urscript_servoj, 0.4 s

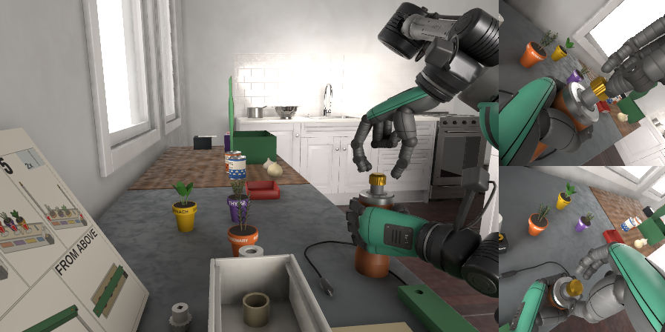R joints 145 29 -109 123 93 -103 133, 434 -99 188, 5 -4 -100, 65 -76 6, 38, tips 15 21 124, 24 74 125, 6 73 125, -10 40 65, -21 39 59. L joints 23 19 -42 119 52 -27 62, 427 -145 107, -17 -98 -3, -99 17 1, 8, tips 17 -35 122, 21 -62 124, 4 -53 123, -12 -59 122, -27 -67 108. Torso joints 165. Base. Camera 679 413 299, -5 -98 -20, -100 6 -1
servoj([2.5333, 0.5036, -1.9002, 2.1399, 1.6289, -1.7905, 2.3238]) # right
rq_move(155) # right
set_thumb([0.015, 0.021, 0.124]) # right
set_index([0.024, 0.074, 0.125]) # right
set_middle([0.006, 0.073, 0.125]) # right
set_ring([-0.010, 0.040, 0.065]) # right
set_little([-0.021, 0.039, 0.059]) # right
servoj([0.4087, 0.3297, -0.7271, 2.0759, 0.9067, -0.4760, 1.0857]) # left
rq_move(234) # left
set_thumb([0.017, -0.035, 0.122]) # left
set_index([0.021, -0.062, 0.124]) # left
set_middle([0.004, -0.053, 0.123]) # left
set_ring([-0.012, -0.059, 0.122]) # left
set_little([-0.027, -0.067, 0.108]) # left
set_torso([0.165])
set_base([0.000, 0.000, 0.0000])

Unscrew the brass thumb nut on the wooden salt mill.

servoj([2.5090, 0.5061, -1.9192, 2.1659, 1.6007, -1.7736, 2.3556]) # right
rq_move(197) # right
set_thumb([0.015, 0.031, 0.124]) # right
set_index([0.024, 0.064, 0.125]) # right
set_middle([0.006, 0.062, 0.125]) # right
set_ring([-0.010, 0.040, 0.067]) # right
set_little([-0.021, 0.038, 0.059]) # right
servoj([0.4070, 0.3324, -0.7299, 2.0704, 0.9157, -0.4669, 1.0804]) # left
rq_move(255) # left
set_thumb([0.018, -0.052, 0.116]) # left
set_index([0.020, -0.053, 0.122]) # left
set_little([-0.028, -0.065, 0.108]) # left
